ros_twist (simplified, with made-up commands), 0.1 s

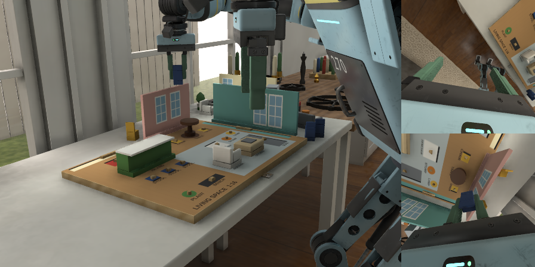R 534 -242 202, 0 -1 -100, 100 2 0, 27. L 385 377 269, 0 1 -100, 0 -100 -1, 110. Base. Camera 458 977 393, 1 -95 -30, -100 0 -3

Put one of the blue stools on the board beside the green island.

right_twist: {linear: {x: -0.010, y: 0.218, z: -0.054}, angular: {x: 0.02, y: 0.00, z: 0.74}}
right_gripper: {position: 0.017}
left_twist: {linear: {x: 0.000, y: 0.000, z: 0.000}, angular: {x: 0.00, y: 0.00, z: 0.00}}
left_gripper: {position: 0.110}
cmd_vel: {linear: {x: 0.000, y: 0.000}, angular: {z: 0.00}}
